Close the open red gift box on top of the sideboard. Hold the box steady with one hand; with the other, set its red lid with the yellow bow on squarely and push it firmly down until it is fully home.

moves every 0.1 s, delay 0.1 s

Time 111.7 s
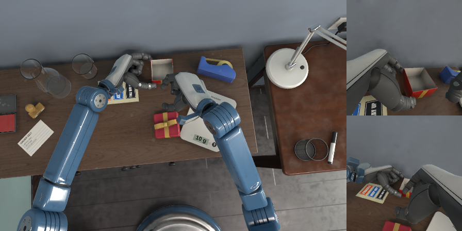C580 R493739308443582497491497600028t522532677i522600678m509561605r486557593l470555584e580752201 L481760337576565506508501400054t521484676i522381678m509437589r485440580l469441572e402716197

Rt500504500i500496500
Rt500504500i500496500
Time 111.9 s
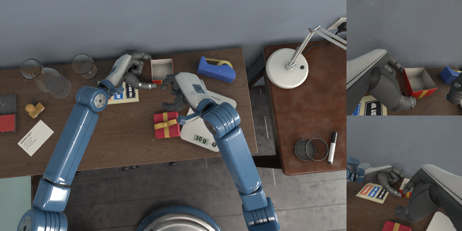C580 R493739308443582497491497600024t522534677i522598678m509561605r486557593l470555584e580752201 L481760337576565506508501400054t521484676i522381678m509437589r485440580l469441572e402716197

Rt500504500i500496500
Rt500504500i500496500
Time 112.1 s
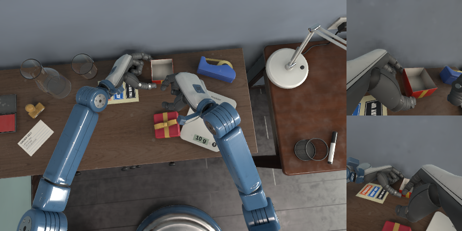C580 R493739308443582497491497600020t522537677i522596678m509561605r486557593l470555584e580752201 L481760337576565506508501400054t521484676i522381678m509437589r485440580l469441572e402716197

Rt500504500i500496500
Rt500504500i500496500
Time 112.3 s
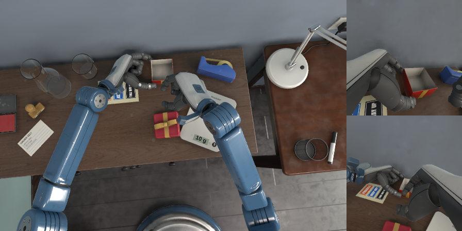C580 R493739308443582497491497600017t522539677i522593678m509561605r486557593l470555584e580752201 L481760337576565506508501400054t521484676i522381678m509437589r485440580l469441572e402717197

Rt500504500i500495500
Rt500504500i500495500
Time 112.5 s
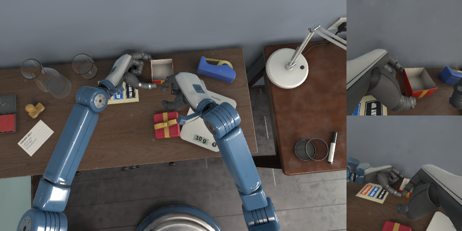C580 R493739308443582497491497600013t522542677i522591678m509561605r486557593l470555584e580752201 L481760337576565506508501400054t521484676i522381678m509437589r485440580l469441572e402717197

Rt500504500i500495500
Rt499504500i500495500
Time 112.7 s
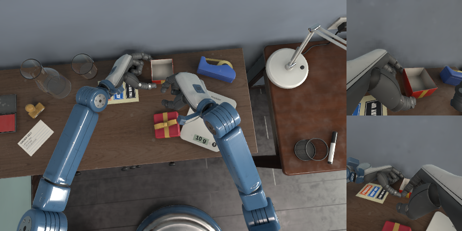C580 R493739308443582497491497600009t522544677i522587678m509561605r486557593l470555584e580752201 L481760337576565506508501400054t521484676i522381678m509437589r485440580l469441572e402717197

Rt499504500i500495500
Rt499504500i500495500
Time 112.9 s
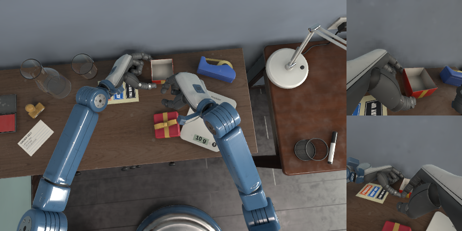C580 R493739308443582497491497600005t521547677i522584678m509561605r486557593l470555584e580752201 L481760337576565506508501400054t521484676i522381678m509437589r485440580l469441572e402717197

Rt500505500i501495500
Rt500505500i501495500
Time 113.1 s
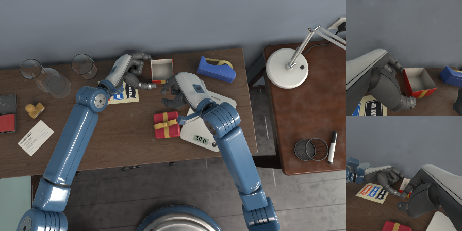C580 R493739308443582497491497600001t521549677i523581678m509561605r486557593l470555584e580752201 L481760337576565506508501400054t521484676i522381678m509437589r485440580l469441572e402717197

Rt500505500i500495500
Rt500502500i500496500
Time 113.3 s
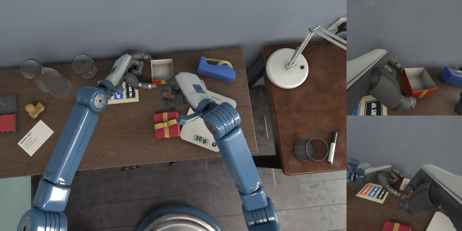C580 R493739308443582497491497600000t521553677i523578679m509561605r486557593l470555584e580752201 L481760337576565506508501400054t521484676i522381678m509437589r485440580l469441572e402717197

R500499498t500496500i499506500
R501499497t500492500i499511500
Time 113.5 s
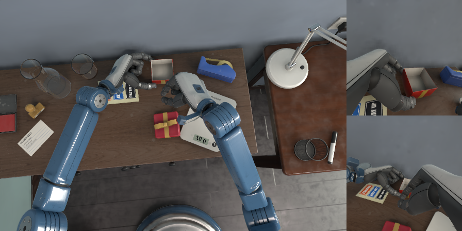C580 R493739308443582497491497600000t521554677i523576679m509561605r486557593l470555584e580752201 L481760337576565506508501400054t521484676i522381678m509437589r485440580l469441572e402717197

R502499494t500489500i498515500
R503499491t500489500i499512500
